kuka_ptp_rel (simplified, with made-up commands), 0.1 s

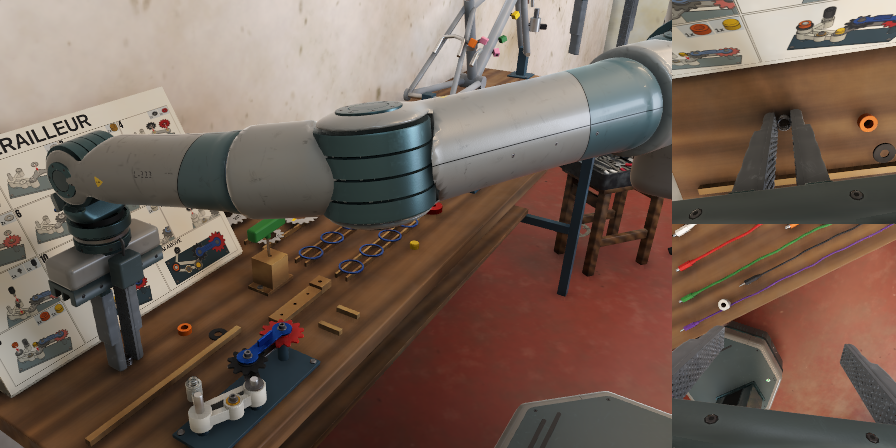R joints 125 95 -95 130 -72 114 -106, 326 -500 1009, 0 0 -100, -56 -83 0, 128. L joints 88 68 -99 63 94 -80 -5, 591 686 795, 0 0 -100, 0 -100 0, 16. Torso joints 609. Base. Camera 3 1075 1323, 49 -74 -46, -83 -56 0

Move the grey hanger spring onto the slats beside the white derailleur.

L: PTP_REL {A1 0.34, A2 0.08, A3 0.07, A4 0.16, A5 -0.09, A6 -0.39, A7 0.08}
L: GRIP(13.0)
